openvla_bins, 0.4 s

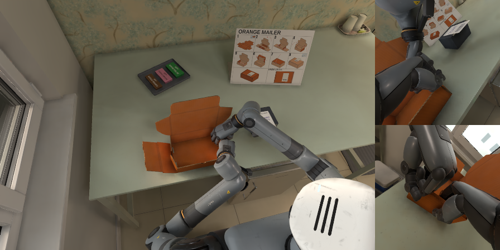R 161 84 1023, -1 55 83, -97 19 -14, 3, tips 17 39 122, 25 58 124, 6 59 124, -14 60 120. L 176 130 973, 1 39 92, -18 90 -39, 0, tips 38 -64 102, 25 -42 65, 6 -40 64, -13 -38 59. Base. Camera 1938, 2 -55 -84

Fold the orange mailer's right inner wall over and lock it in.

128 128 128 128 128 128 0 128 128 128 128 128 128 128 128 128 128 128 128 127 132 134 128 128 128 0 128 128 128 128 128 128 128 127 127 128 128 128 128 128 128
